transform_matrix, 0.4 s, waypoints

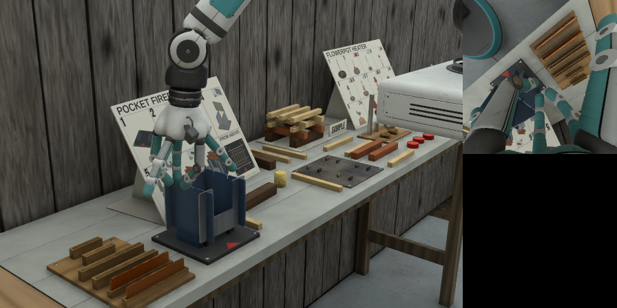R 447 437 187, 6 8 -99, 100 6 7, 18, tips 0 -17 147, 112 -37 130, 10 14 147, -11 14 147, -113 -37 129. Base. Camera -364 1114 596, 67 -67 -32, -71 -70 -1
matrix: -0.065 0.996 0.062 0.447 0.995 0.060 0.083 0.437 0.079 0.067 -0.995 0.187; gripper: 0.018; thumb: 0.000 -0.017 0.147; index: 0.112 -0.037 0.130; middle: 0.010 0.014 0.147; ring: -0.011 0.014 0.147; little: -0.113 -0.037 0.129
base: 0.000 0.000 0.000

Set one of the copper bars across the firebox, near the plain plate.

matrix: -0.067 0.998 0.015 0.447 0.984 0.064 0.168 0.522 0.167 0.026 -0.986 0.137; gripper: 0.019; thumb: 0.000 -0.016 0.147; middle: 0.011 0.014 0.147; little: -0.112 -0.037 0.130
base: 0.000 -0.001 0.000
